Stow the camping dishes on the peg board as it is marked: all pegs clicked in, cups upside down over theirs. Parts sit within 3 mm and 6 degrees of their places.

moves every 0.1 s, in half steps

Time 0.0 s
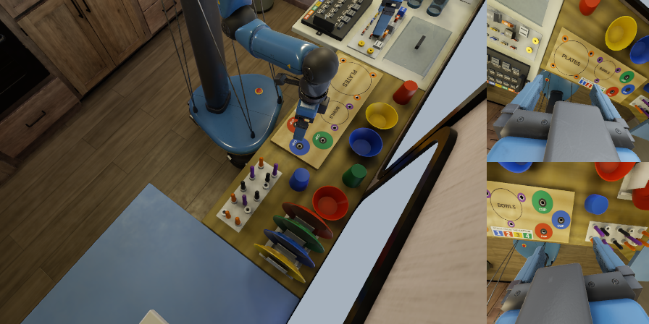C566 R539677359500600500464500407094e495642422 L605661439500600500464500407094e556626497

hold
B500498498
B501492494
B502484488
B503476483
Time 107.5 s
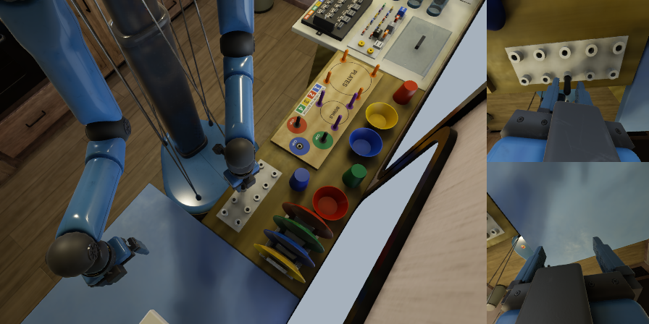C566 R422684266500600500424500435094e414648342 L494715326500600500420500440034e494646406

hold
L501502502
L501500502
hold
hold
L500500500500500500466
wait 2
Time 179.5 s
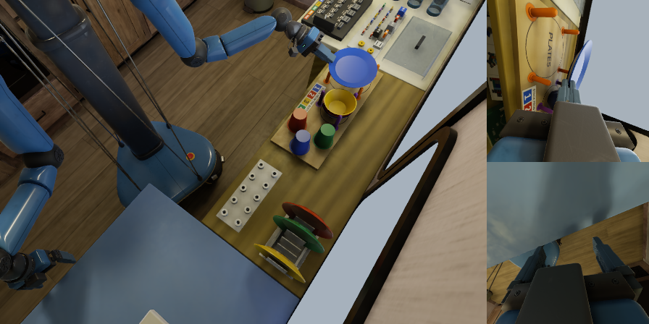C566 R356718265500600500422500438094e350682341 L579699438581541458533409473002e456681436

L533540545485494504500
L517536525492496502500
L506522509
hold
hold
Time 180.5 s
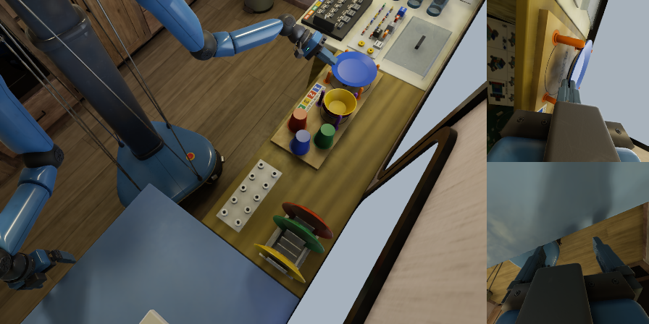C566 R356718265500600500422500438094e350682341 L584712444581540457535408481002e462678440

L499544498
L500536500
L501526502
L498512501
L498502501
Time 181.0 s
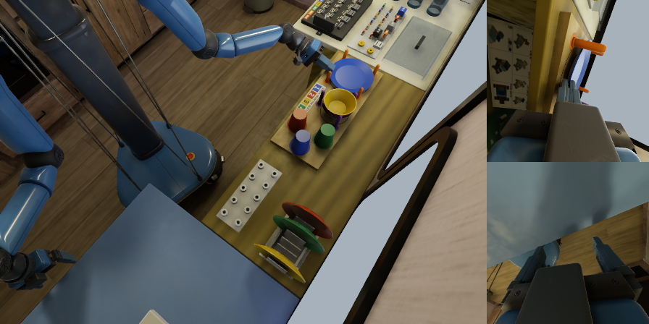C566 R356718265500600500422500438094e350682341 L584719444581540457535408481002e464678440

hold
hold
L500500500500500500510
L500500500500500500507
hold
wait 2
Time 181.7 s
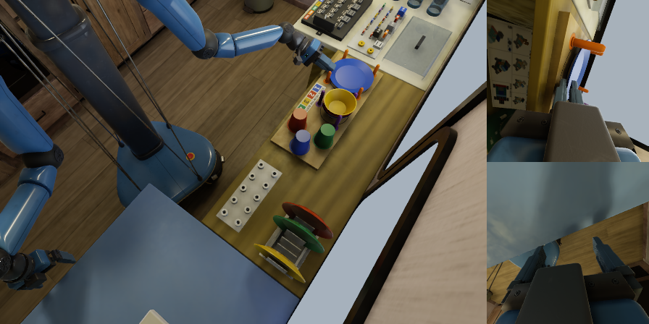C566 R356718264500600500422500438094e350682341 L584719444581540457535408481009e464678440

hold
L493496504
L484492508
L476486512
L473484515
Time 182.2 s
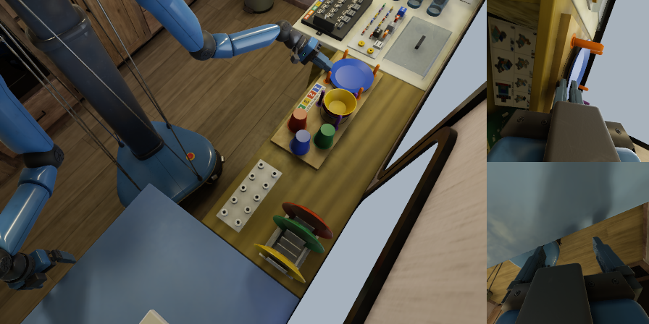C566 R356718265500600500422500438094e350682341 L581717446581540457536409481009e461679440

L478488512
L489494507
hold
hold
hold
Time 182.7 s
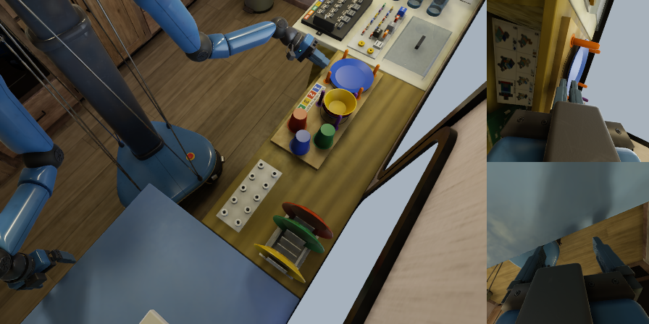C566 R356718265500600500422500438094e350682341 L578716447581540457536409481009e458680440

hold
L505480497502500501491
L513464493503500505500
L534472481508500516500
L554490469513500526500
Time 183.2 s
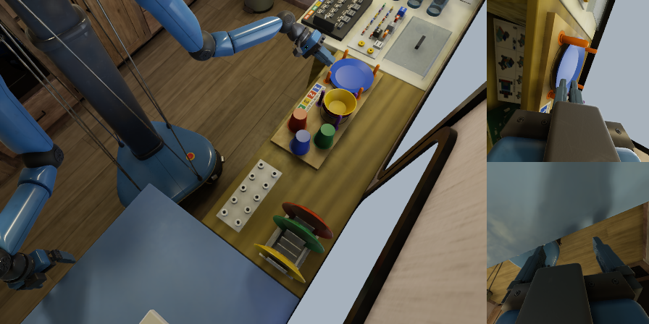C566 R355718265500600500422500438094e350682341 L583711444577549459543413476002e462679440

L564502462516500531500
L566508462516500531500
L561510465516500529500
L552514470515500525500
L532522481508500516500
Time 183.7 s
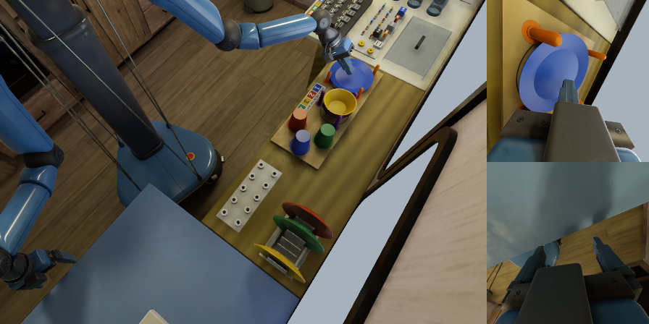C566 R356718265500600500422500438094e350682341 L599714435561572468564431465000e484667439

L513526493504500507500
L500526500
L498520501
hold
L500504500
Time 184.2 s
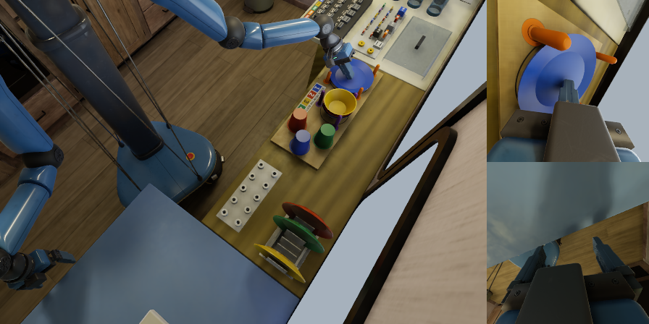C566 R356718265500600500422500438094e350682341 L600719434560574468565433465000e487665438

L502504499501500502500
hold
L504504501
L504504501
L504504501
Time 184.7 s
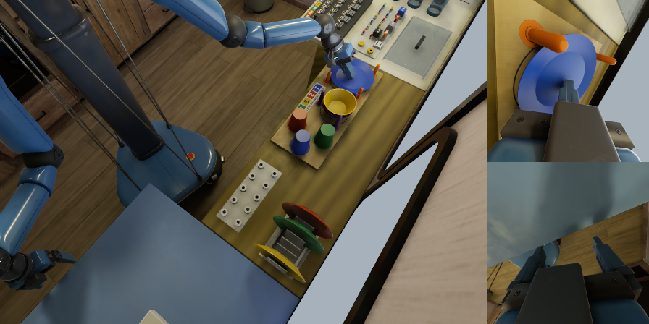C566 R356718265500600500422500438094e350682341 L601719434559574468565433465000e488664438

L504504501
hold
hold
hold
L504492501
L504480501
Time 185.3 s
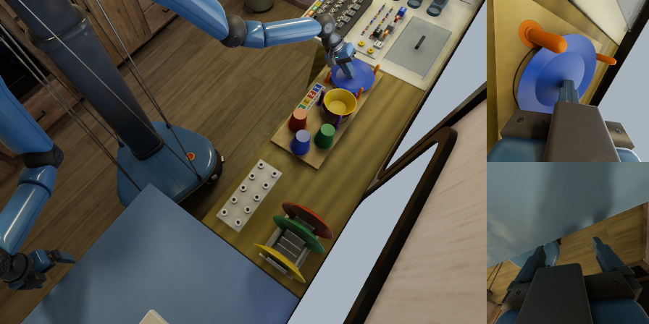C566 R356718265500600500422500438094e350682341 L601718434559574468566433465000e489664438

L499466502499500496500
L487460507496500493500
L466470519492500484500
L444484531487500474500
L433494534484500471500
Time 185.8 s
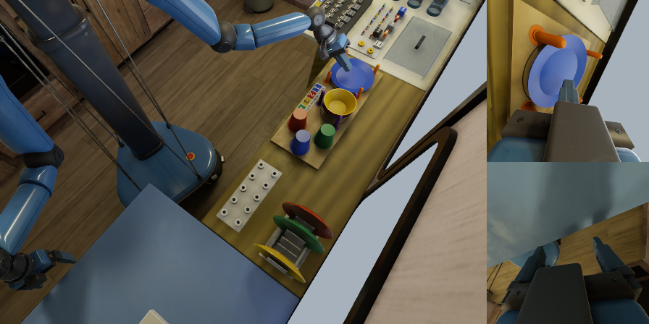C566 R356718264500600500422500438094e350682341 L596711437565567465559426468000e477671440

L431494537484500469500
L435500536484500469500
L440510532485500473500
L460524521489500482500
L484534508496500491500
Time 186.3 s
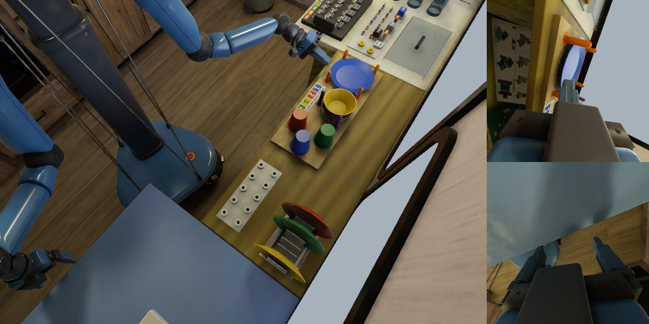C566 R356718265500600500422500438094e350682341 L578713447580542457537409480000e459680440

L497524503
L500508500
hold
hold
hold
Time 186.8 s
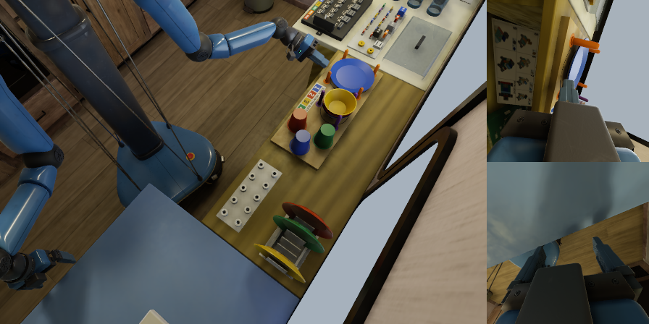C566 R356718265500600500422500438094e350682341 L578716447581540457535408481000e458680440

L498478499500500500524
L496454493502500499500
L489434474508502498500
L481426453515506496500
L471440431521508492500
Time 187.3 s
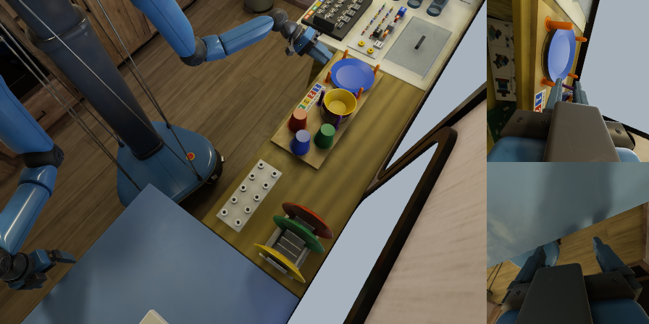C566 R356718265500600500422500438094e350682341 L574701440581542459533410472024e454681436

L465460414525510491500
L460472405528512490500
L460478403530512490500
L460480405528512488500
L460480405528512488500
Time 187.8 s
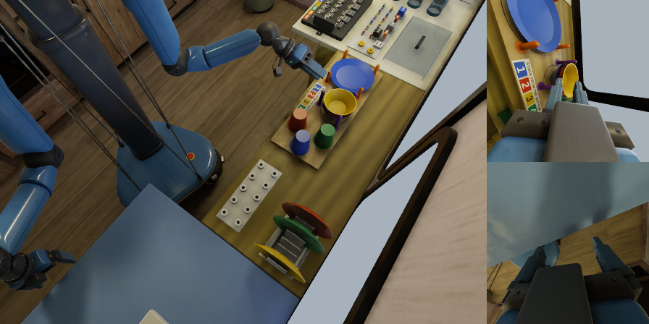C566 R356718265500600500422500438094e350682341 L563694413581545462520419445024e440684429

L458482404530512490500
L458484404528512490500
L460488403528512490500
L460490403528512490500
L460490403530512490500
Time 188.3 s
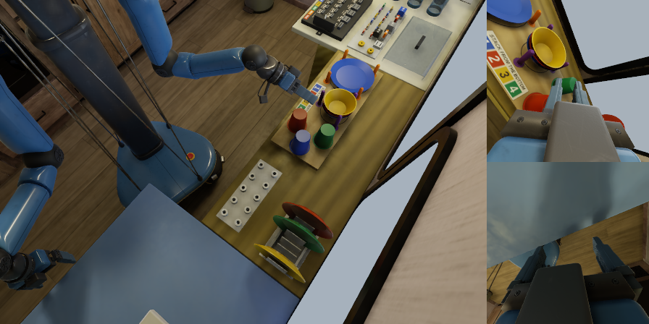C566 R356718265500600500422500438094e350682341 L552690386581548467506437423024e431684428

L460492405530512490500
L460494403528512490500
L460496403528512490500
L460498403530510490500
L460500403530510490500
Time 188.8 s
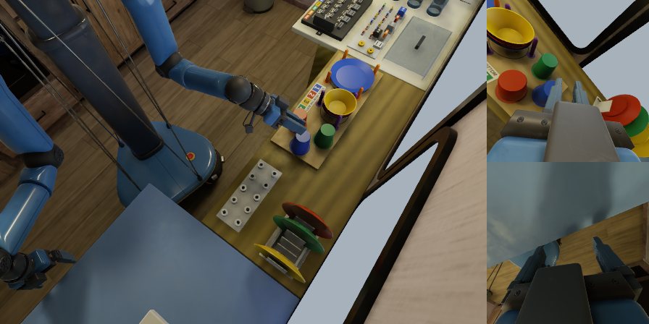C566 R356718265500600500422500438094e350682341 L540689359583549473492462408024e434684426

L460500403530512490500
L460500403530512490500
L460502403529512492500
L459504401529512492500
L460504403530512490500
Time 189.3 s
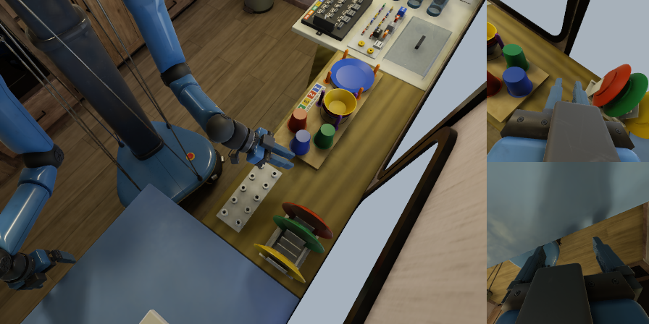C566 R356718265500600500422500438094e350682341 L529690332585548478479492402024e441683413

L460504403530512490500
L460504405529512492500
L462504413527510493500
L471504431521508492500
L479502452515506496500
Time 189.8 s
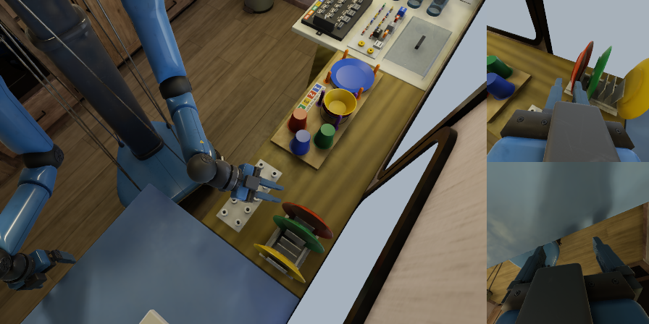C566 R356718264500600500422500438094e350682341 L520691309587546482471518406024e444677395

L489500476508504498500
hold
hold
L501500502
hold
hold
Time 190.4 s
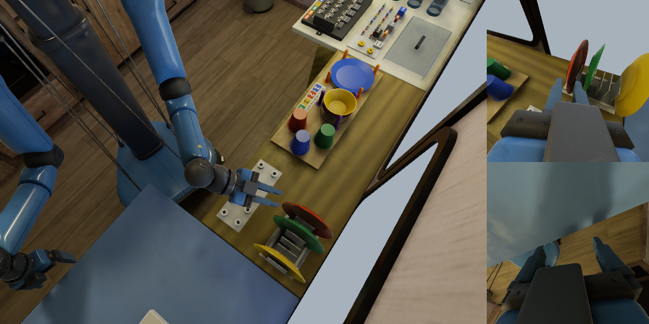C566 R356718265500600500422500438094e350682341 L519691307587546482470520407024e444676393

hold
L510506497
L521512494500498500500
L529514492
L531516492
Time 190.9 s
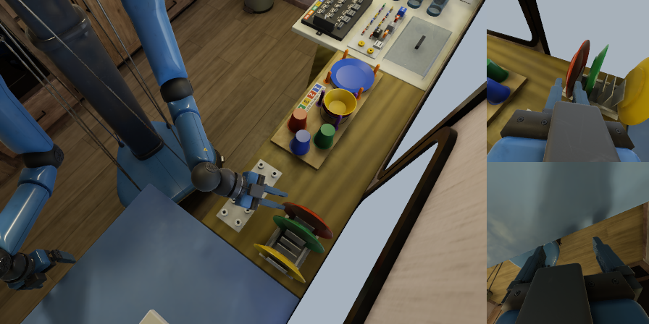C566 R356718265500600500422500438094e350682341 L524694305587546483471520406024e445675391

L528514495
L520510497
L510504497
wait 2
L500500500500500500476
hold
